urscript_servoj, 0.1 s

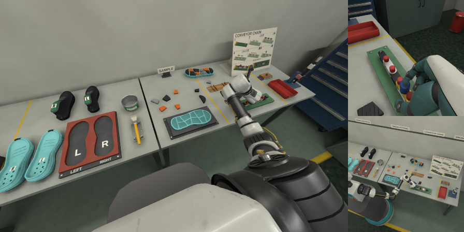R joints 17 42 79 -8 -98 137, 399 -661 76, 37 -42 -83, -75 -66 0, 18, tips 15 23 124, 18 70 125, 6 43 74, -10 40 66, -22 39 59. Torso joints 332. Base. Camera 78 -25 602, 54 -21 -82, -35 -94 2
servoj([0.2981, 0.7352, 1.3805, -0.1424, -1.7098, 2.3860])
rq_move(206)
set_thumb([0.015, 0.023, 0.124])
set_index([0.018, 0.070, 0.125])
set_middle([0.006, 0.043, 0.074])
set_ring([-0.010, 0.040, 0.066])
set_little([-0.022, 0.039, 0.059])
set_torso([0.332])
set_base([0.000, 0.000, 0.0000])

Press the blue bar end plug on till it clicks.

servoj([0.2931, 0.7367, 1.3844, -0.1203, -1.7071, 2.3830])
rq_move(114)
set_thumb([0.015, -0.003, 0.124])
set_index([0.010, 0.103, 0.124])
set_little([-0.021, 0.039, 0.059])
set_base([0.000, 0.000, 0.0005])
